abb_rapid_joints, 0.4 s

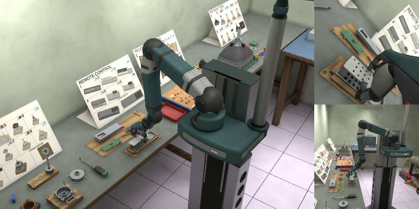R joints 96 64 123 -44 -7, 29 -423 40, -8 1 -100, 0 -100 -1, 22, tips 17 22 106, 17 72 107, 6 45 64. Torso joints 781. Base. Camera 1179 666 1369, -63 -53 -57, -65 76 1
MoveAbsJ [95.6,64.2,123.2,-44.1,-7.4], vmax, fine, tool0;
g_MoveTo 21.7;
Set_thumb [16.9,21.5,106.3];
Set_index [17.2,71.7,107.4];
Set_middle [6.1,44.6,64.2];
Set_torso [781.2];
Set_base [0.0,0.0,0.0];

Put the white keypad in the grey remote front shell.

MoveAbsJ [96.4,68.5,120.4,-46.1,-8.3], vmax, fine, tool0;
g_MoveTo 6.4;
Set_thumb [17.3,24.6,105.3];
Set_index [17.7,67.7,106.2];
Set_middle [6.1,44.7,64.1];
